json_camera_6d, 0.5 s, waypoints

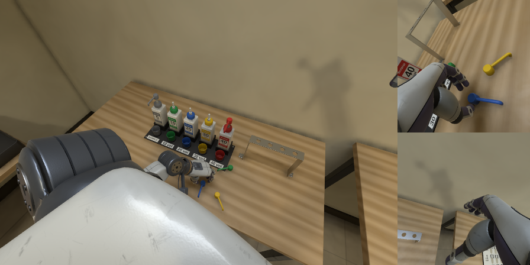R 417 -131 355, 0 61 79, 69 -57 44, 96, tips 15 -12 123, 21 106 124, 4 106 125, -13 107 122, -28 104 102. L 17 208 755, 4 60 80, -96 24 -13, 36, tips 15 -21 124, 24 -73 125, 7 -72 125, -10 -41 66, -21 -40 59. Base. Head 44 52. Camera 774, 0 -61 -79
{"right": {"position": [0.417, -0.131, 0.355], "rotation": [-0.720, -0.548, 0.425, 0.694, -0.569, 0.441], "gripper": 0.096, "thumb": [0.015, -0.012, 0.123], "index": [0.021, 0.106, 0.124], "middle": [0.004, 0.106, 0.125], "ring": [-0.013, 0.107, 0.122], "little": [-0.028, 0.104, 0.102]}, "left": {"position": [0.017, 0.208, 0.755], "rotation": [0.270, 0.762, -0.588, -0.962, 0.239, -0.131], "gripper": 0.036, "thumb": [0.015, -0.021, 0.124], "index": [0.024, -0.073, 0.125], "middle": [0.007, -0.072, 0.125], "ring": [-0.010, -0.041, 0.066], "little": [-0.021, -0.040, 0.059]}, "base": [0.000, 0.000, 0.000], "head": [0.766, 0.911]}

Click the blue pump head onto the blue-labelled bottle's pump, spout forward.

{"right": {"position": [0.417, -0.131, 0.355], "rotation": [-0.720, -0.548, 0.425, 0.694, -0.569, 0.441], "gripper": 0.096, "thumb": [0.015, -0.012, 0.123], "index": [0.021, 0.106, 0.124], "middle": [0.004, 0.106, 0.125], "ring": [-0.013, 0.107, 0.122], "little": [-0.028, 0.104, 0.102]}, "left": {"position": [0.017, 0.225, 0.778], "rotation": [0.270, 0.762, -0.588, -0.962, 0.240, -0.131], "gripper": 0.022, "thumb": [0.015, -0.029, 0.123], "index": [0.023, -0.068, 0.125], "middle": [0.007, -0.068, 0.124], "ring": [-0.010, -0.041, 0.066], "little": [-0.022, -0.039, 0.059]}, "base": [0.000, 0.000, 0.000], "head": [0.766, 0.911]}
